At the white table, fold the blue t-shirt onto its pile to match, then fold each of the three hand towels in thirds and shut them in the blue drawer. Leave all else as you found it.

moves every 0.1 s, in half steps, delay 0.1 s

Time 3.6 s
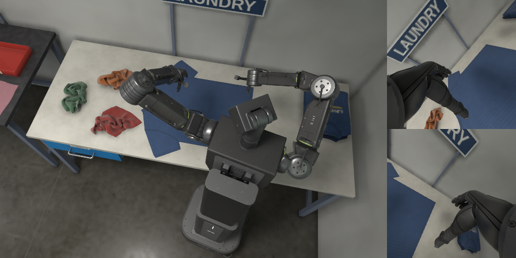C563 R575802469500600500539500592081t513490603i518589604m503590605r489590602l476588586e626728410 L489808475500600500461500408081t513510603i518411604m503410605r489410602l476412586e450718403

hold
hold
hold
R524498488500506500500 L472496491504486501500
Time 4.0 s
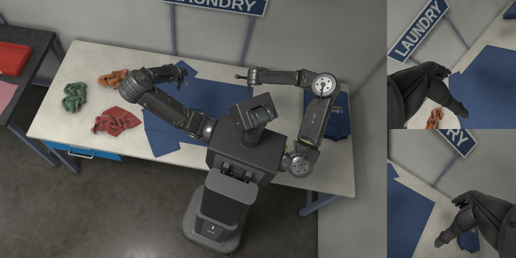C563 R575800469500600500539500592081t513490603i518589604m503590605r489590602l476588586e626725410 L489807475500600500461500408081t513510603i518411604m503410605r489410602l476412586e449716403

R547502480499514502500 L441498489508472503500
R566504475499520502500 L416498485509460504500
R574506471499522502500 L408500483511456506500
R576506472499522502500e545496473 L404500481511454506500
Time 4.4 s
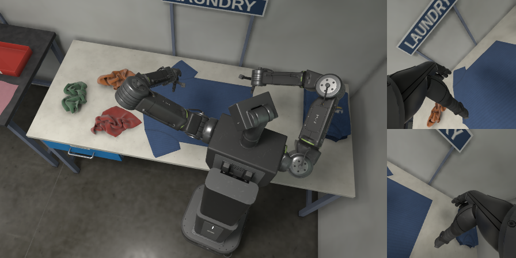C563 R582801466499600499545501589081t513490603i518589604m503590605r489590602l476588586e629725408 L480807474499600503475502403081t513510603i518411604m503410605r489410602l476412586e446719397

R578508473499522502500e543496472 L403500483511454506500
R579508474499522502500e543496472 L405500484509454504500
R579508474499522502500e544498471 L404500485508454506500
R579508474497522500500 L404500485510452507500
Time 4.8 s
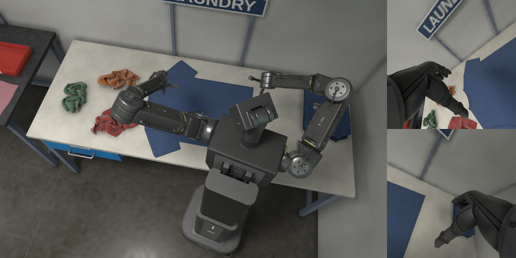C563 R594802463498600499556502583081t513490603i518589604m503590605r489590602l476588586e637725404 L464807471496600508499508400081t513510603i518411604m503410605r489410602l476412586e442724387

R578508473497522500500 L402500484510452507500
R576506472497522500500 L403500483511452506500
R576506472499520502500 L403500483511454506500
R578506473499522502500e541504466 L403502483511454506500
